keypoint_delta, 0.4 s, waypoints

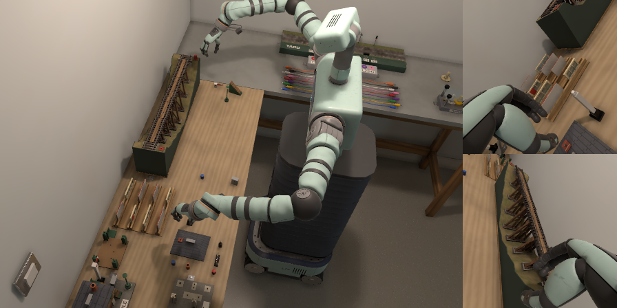R -13 1162 1566, -1 100 1, -85 0 -53, 33, tips 12 17 105, 18 62 106, 3 63 105. L -73 1267 761, 0 100 0, 90 0 -43, 28, tips 13 -20 104, 17 -61 105, 3 -61 105. Base. Camera 1394, 5 76 64, 100 -7 0

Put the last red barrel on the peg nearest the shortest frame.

R559490464510501487490500511t500500500i500500500m500500500 L552539420507500495496501499t500504501i500498500m500499500 B500500500
